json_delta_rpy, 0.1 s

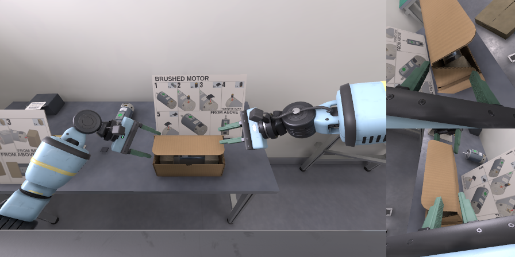R 460 -96 1016, 25 78 -57, 86 9 50, 30. L 478 147 945, 8 -79 -61, -71 39 -59, 77. Base. Head 0 48. Camera 129 0 1412, 67 0 -74, 0 -100 0

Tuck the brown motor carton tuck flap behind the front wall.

{"right": {"position": {"x": -4.7, "y": 8.0, "z": -2.9}, "rotation": {"roll": 0.4, "pitch": 1.8, "yaw": -4.2}, "grip": 0.20}, "left": {"position": {"x": -1.1, "y": -0.2, "z": -0.6}, "grip": 0.77}}
